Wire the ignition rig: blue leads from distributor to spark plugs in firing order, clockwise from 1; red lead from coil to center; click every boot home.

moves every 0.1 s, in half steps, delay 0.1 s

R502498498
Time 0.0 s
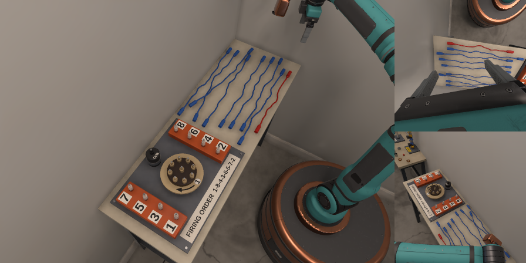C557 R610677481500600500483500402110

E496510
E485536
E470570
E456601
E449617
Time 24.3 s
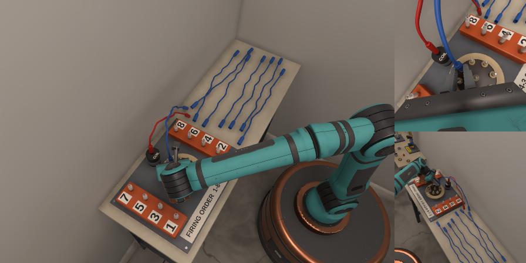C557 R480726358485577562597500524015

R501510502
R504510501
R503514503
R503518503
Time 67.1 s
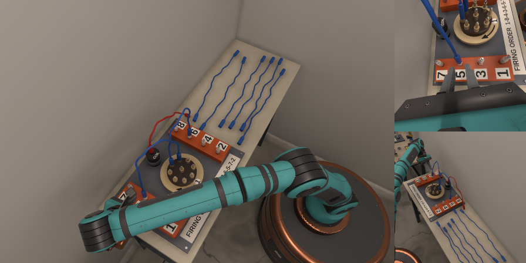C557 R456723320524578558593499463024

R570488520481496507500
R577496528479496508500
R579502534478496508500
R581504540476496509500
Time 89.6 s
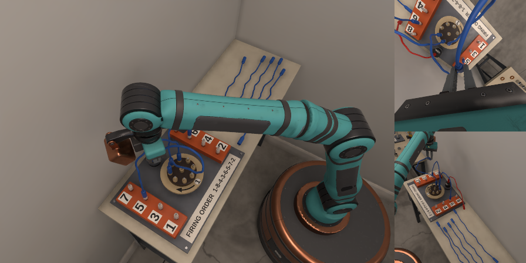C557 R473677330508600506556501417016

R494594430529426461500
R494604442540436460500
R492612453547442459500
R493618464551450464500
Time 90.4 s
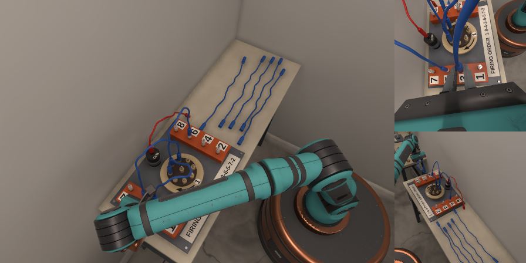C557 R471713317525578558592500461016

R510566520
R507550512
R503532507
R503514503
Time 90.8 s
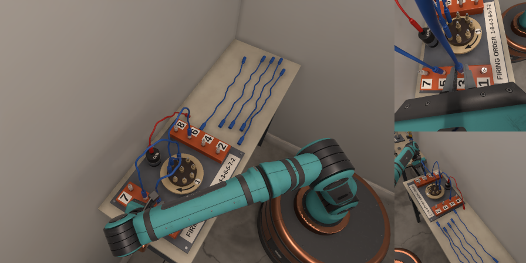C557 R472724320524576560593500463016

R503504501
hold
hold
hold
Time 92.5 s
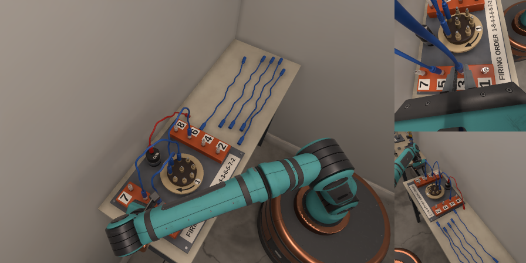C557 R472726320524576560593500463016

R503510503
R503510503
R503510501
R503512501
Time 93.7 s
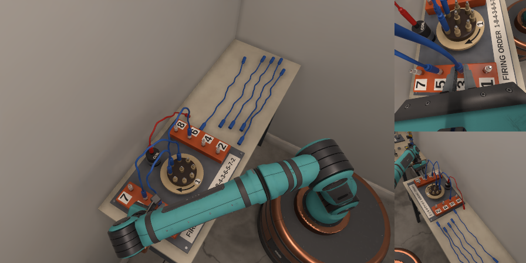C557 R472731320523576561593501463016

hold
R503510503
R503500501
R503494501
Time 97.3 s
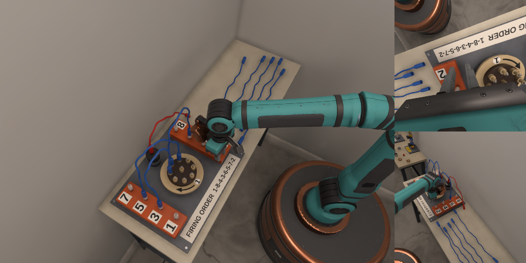C557 R525725373505600493424499435024

R475512647503596500500
R466510651500592500500
R456508649497590501500
R447508649496586501500
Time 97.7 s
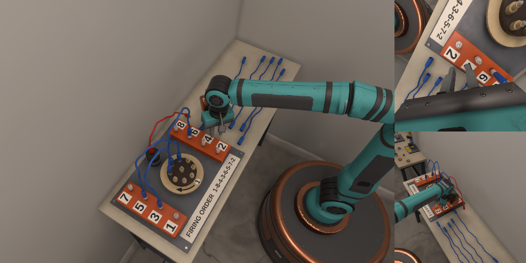C557 R520727395501600491402499481024

R438510649494582503500
R431516642492578504500
R425524633491576507500
R427534603493566506500
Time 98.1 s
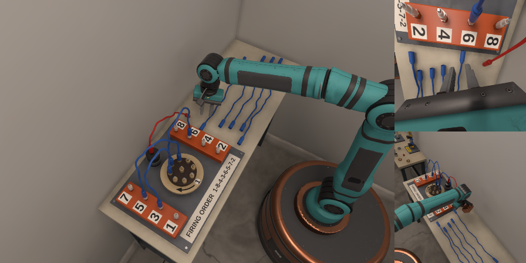C557 R508730424493599487407498536024

R437542565496550506500
R455542525497530504500
R472532501499514503500
R486518493
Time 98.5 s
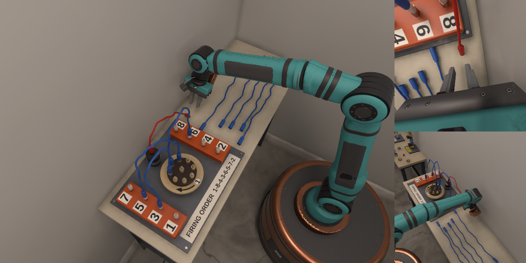C557 R500737432487598486418497557024

R495506493
hold
hold
hold
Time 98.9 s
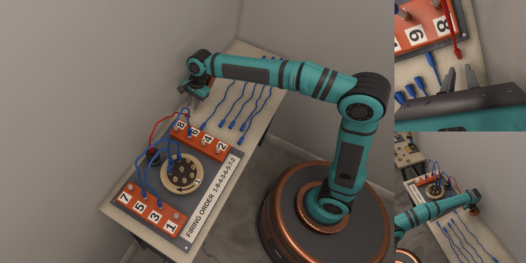C557 R498739432487598487418497557024

hold
hold
R499498496
hold
R501498494
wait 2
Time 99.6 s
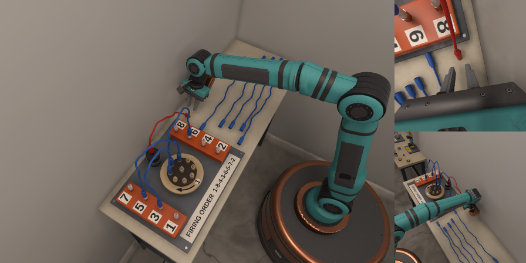C557 R498739431487598487418497557024

hold
R490520485503500498500
R480540475
R477548470503500498500
R481536477
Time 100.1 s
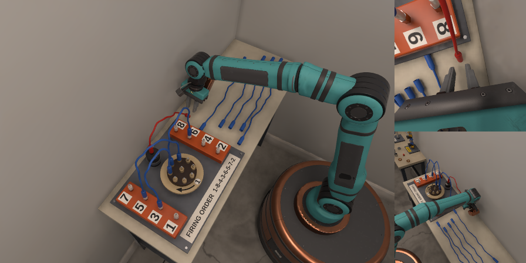C557 R496743429488599488418497557024

R490518485
R496508491501500502496
hold
R500498497500500500480
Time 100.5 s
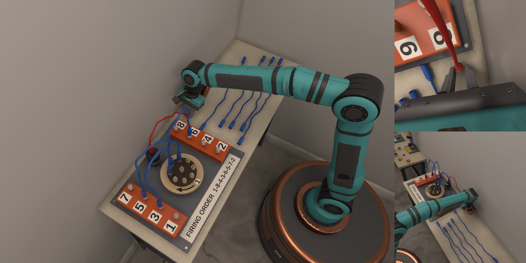C557 R494747426488599489418497557020

R502498499
hold
hold
R512472506502502499500
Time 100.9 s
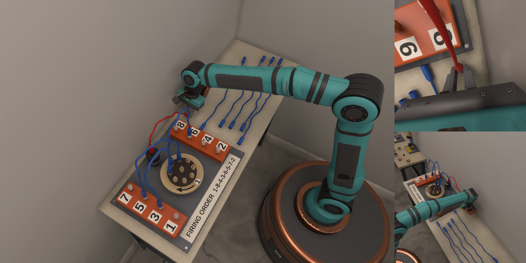C557 R494747426488599488418497557016

R521440510502504499500
R526396499502508499500
R523370477499514498500
R513356451499520496500
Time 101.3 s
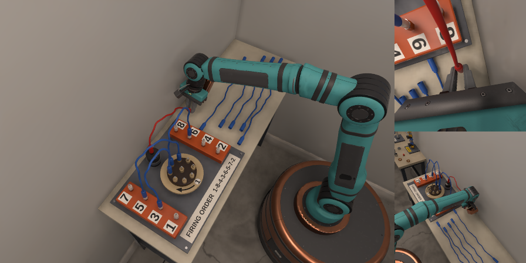C557 R498734426488599489421497561016

R506354432499522496500
R502356423499522496500
R502358418499522496500
R503358418499524499500
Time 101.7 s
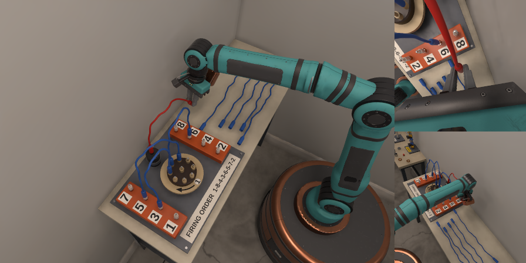C557 R498709414490599491430499571016

R503358418499524499500
R504360416497524500500
R506362413497524500500
R510374401496524505500
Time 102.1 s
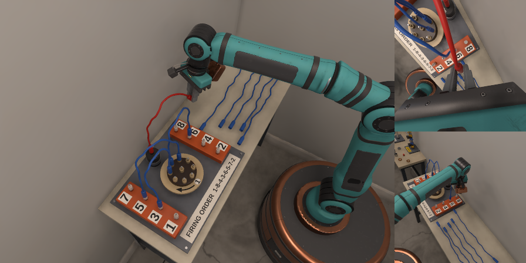C557 R499681398489599492443500582016

R514392389494526508500
R521432376492526516500
R525476372488526523500
R521530381486526529500
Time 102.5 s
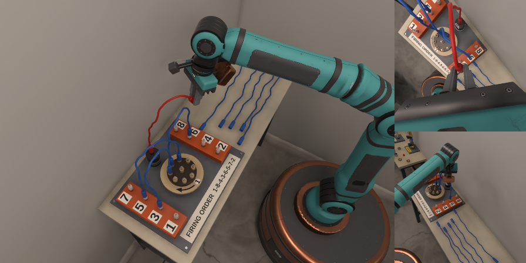C557 R501671380480598491455499589016

R513570399484526532500
R502600424486524531500
R498614443487520531500
R495620456489520530500
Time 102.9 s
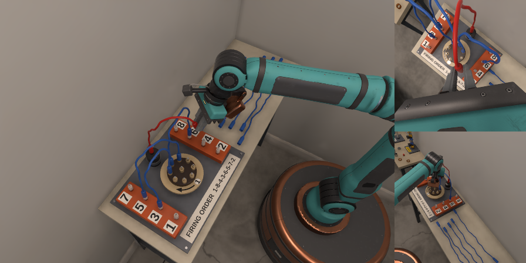C557 R502685364461591487468500595016

R496620463492520531500
R496620465493520529500
R494616467494518530500
R480600471494516525500
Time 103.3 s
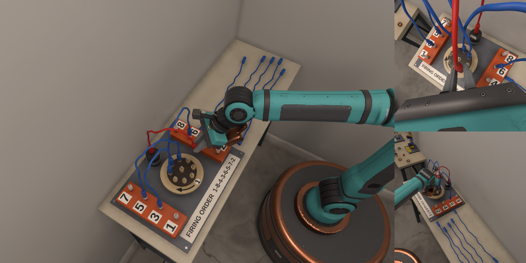C557 R501706358444582489480500598016

R462582476496514520500
R446558482
R443542487
R458526494
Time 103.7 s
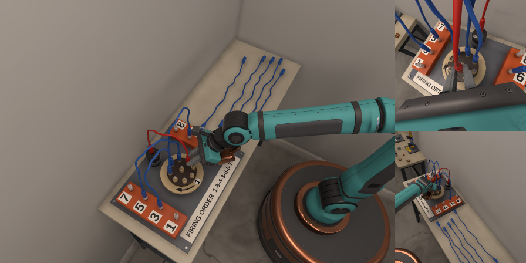C557 R493718354437577491486501599016

R478520499
R494510499
hold
hold
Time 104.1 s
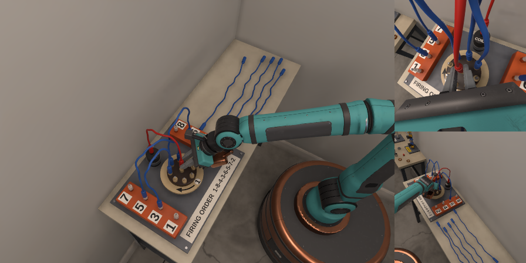C557 R490721353437577491486500599016

hold
R502498500
hold
R502498502
R504498503
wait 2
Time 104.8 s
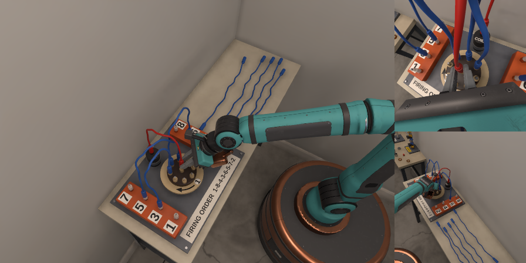C557 R490721354437577491486500599016

R502498500
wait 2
R500500500
R500504500502500502500
R500510500
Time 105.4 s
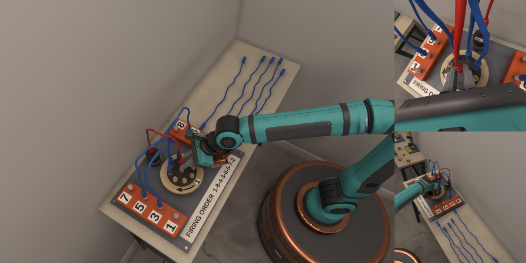C557 R490721354437577491486500599016

R502512500
R502512500
R502510500
R502510500
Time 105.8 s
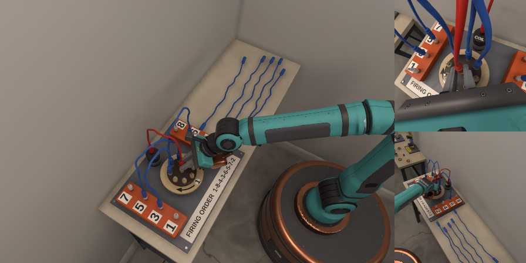C557 R490724354436577491486500599016

R502510500
R502510500
R502512500
R502514500
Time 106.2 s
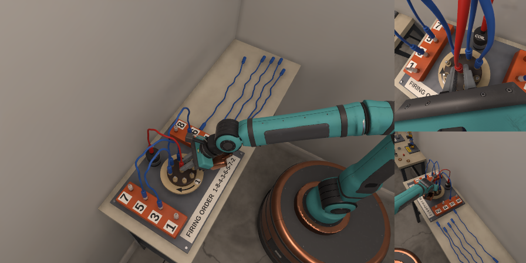C557 R490725354436576491486500599016

R500516500
R500518500
R498522500
R498524500
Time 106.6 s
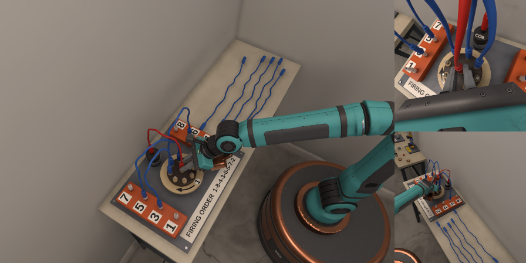C557 R490726354435575491486500599016

R498526500
R498524500
hold
hold
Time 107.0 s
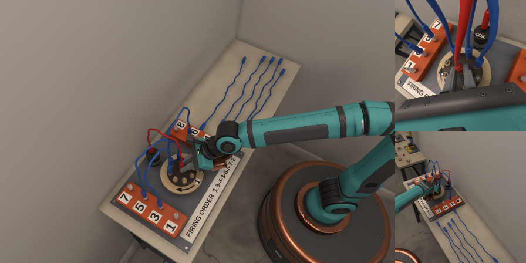C557 R490727354435575491486500599016

R498522500
R500512500
R502500500
R502496500
R502494500
hold
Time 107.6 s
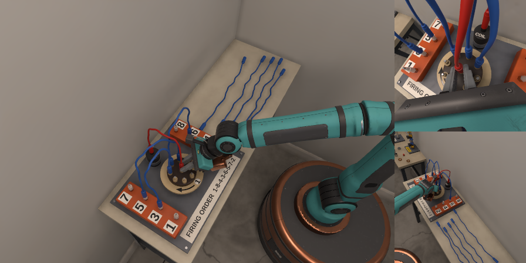C557 R490727354436576491486500599016

hold
R502494500500500500510
R502494500500500500508
R506492501
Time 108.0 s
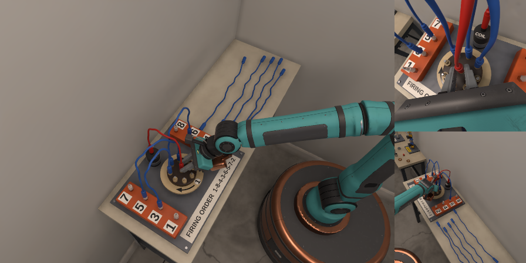C557 R490727354436577491486500599026

R524478503
R546462506
R561452511500494498500
R564454517501486494500
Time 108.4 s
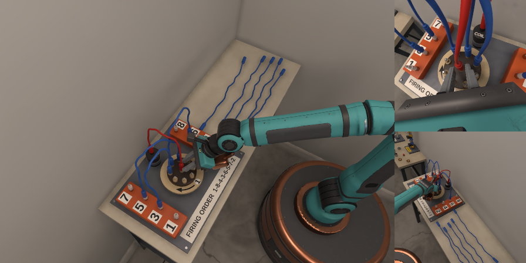C557 R494723354436577491486500599024

R557470527502468486500
R546484537506450479500
R538498543510436474500
R531506549515428471500
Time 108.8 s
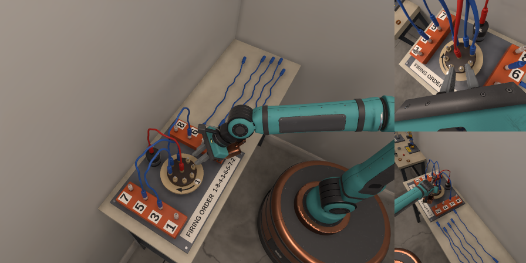C557 R504718359446582481466500594024

R529510554520418469500
R530512561527410469500
R533512566534402470500
R536510572541398473500
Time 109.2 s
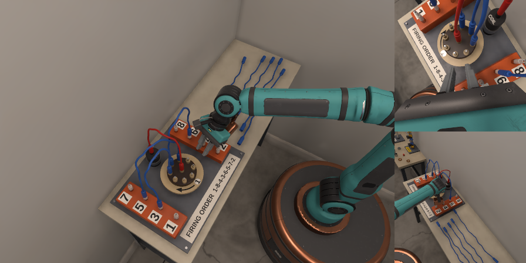C557 R509720369474592472425499566024

R537510575544394479500
R534510577547394486500
R530510576549392494500
R525508573549392502500
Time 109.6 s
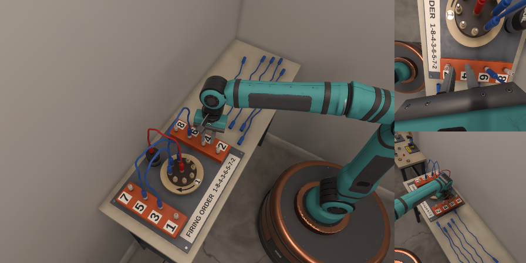C557 R515722382498599489400499509024

R518510568546392510500
R512510563544392517500
R508510558539390523500
R503510554535392528500
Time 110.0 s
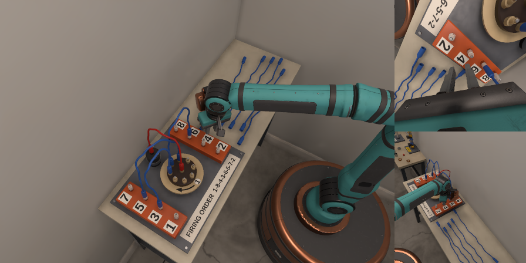C557 R518724393490599513416499446024

R499510547529398532500
R496508542522406532500
R495506535516416530500
R494504529510424529500
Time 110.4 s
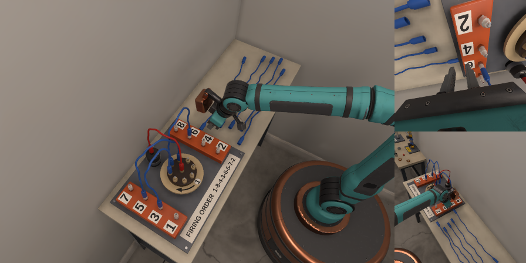C557 R517726401465592514462499408024

R493502523505430526500
R493500522501432524500
R490500519501432524500
R490502518498430524500
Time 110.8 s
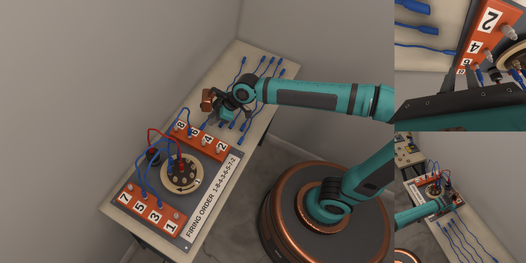C557 R516727406448585497504499400024

R486500517494426524500
R484500517491420525500
R482502517488418524500
R484506517486420522500
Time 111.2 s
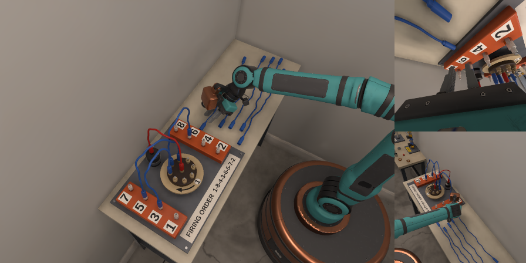C557 R513727409444577470547500412024

R484516514485426517500
R488526511484434513500
R492538509487448510500
R494546505489460506500
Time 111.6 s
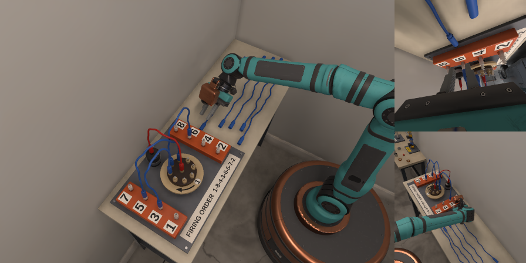C557 R510732412457567439582500443024

R498542501493476505500
R500530500
R502514499
R501504497
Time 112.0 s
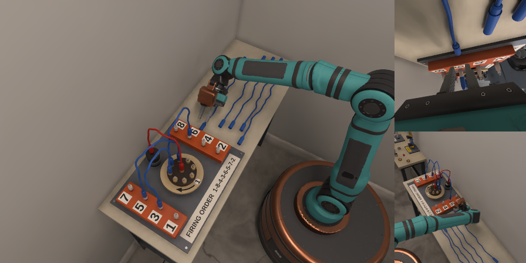C557 R510738413463564433588500452024

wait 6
R501496497
hold
hold
R501518493502504499500
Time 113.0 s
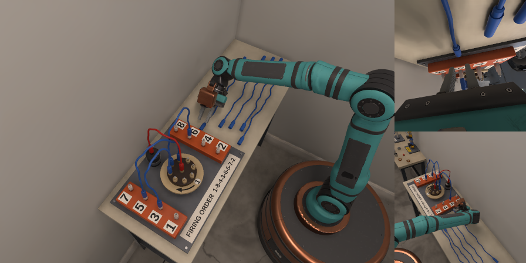C557 R510738412463564433587500452024

R499538489502506499500
R499552489502506499500
R499550494500504500500
R501536497
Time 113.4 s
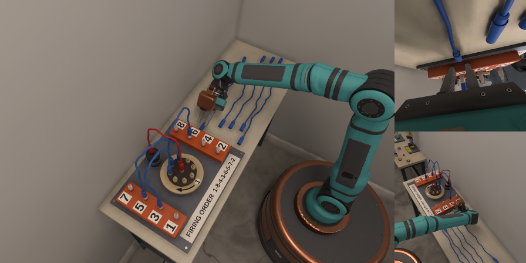C557 R509745411461565434586500449024

R502524499
R502510499
R502504499500500500496
hold
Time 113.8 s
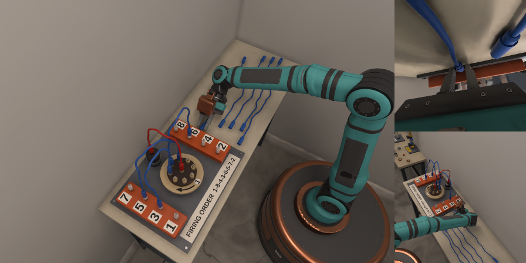C557 R509749411461565434586500449022

R502498499500500500480
hold
hold
R501496497
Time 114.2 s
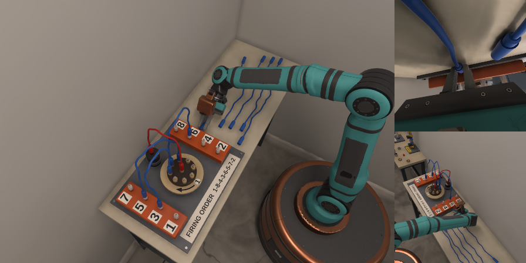C557 R509749411461564434586500449016

hold
hold
R506472499503498498500
R512444497511494496500
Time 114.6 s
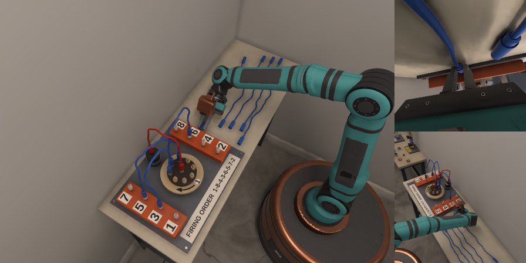C557 R509749411461565434586499449016

R522418478525482487500
R527410452542470480500
R527418425559460474500
R529430413568456476500
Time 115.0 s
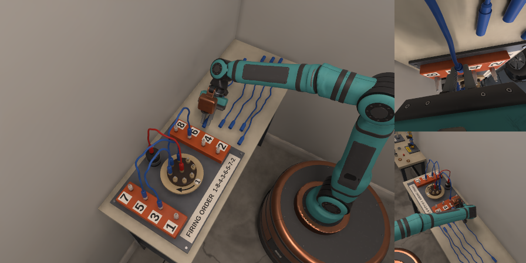C557 R513735405477581446593500462016

R524444410572454479500
R515452413570454483500
R506458418571456488500
R498462421570456494500
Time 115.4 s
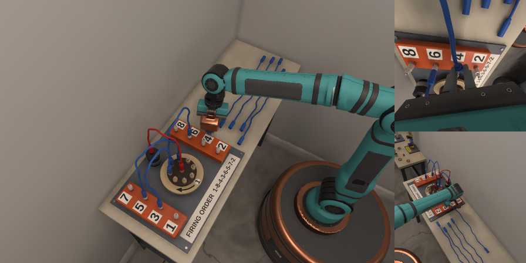C557 R516726390498598482599500489016

R492466424568454501500
R485470425566452505500
R476474421566448510500
R469476414565444515500
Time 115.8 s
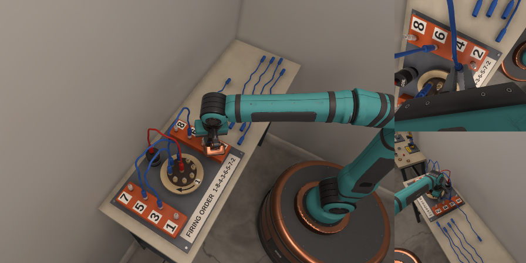C557 R513720375494596527597500522016

R465482404560438519500
R464486399554436523500
R467490406541442522500
R467494428529452522500
